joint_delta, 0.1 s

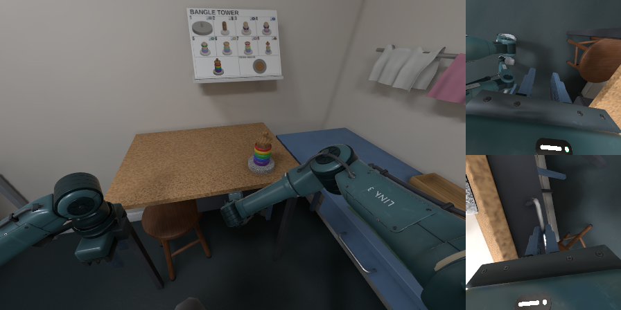R joints 80 14 -129 82 -148 67 20, 572 -149 728, 67 -30 -68, -71 -1 -70, 10. L joints 49 48 -54 121 68 -107 152, 376 205 865, 0 2 -100, 100 0 0, 32. Torso joints 359. Base. Head -12 35. Camera 115 -18 1304, 80 -17 -57, -21 -98 0

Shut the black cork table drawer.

R499502501500497496503523 B500500500 E500501
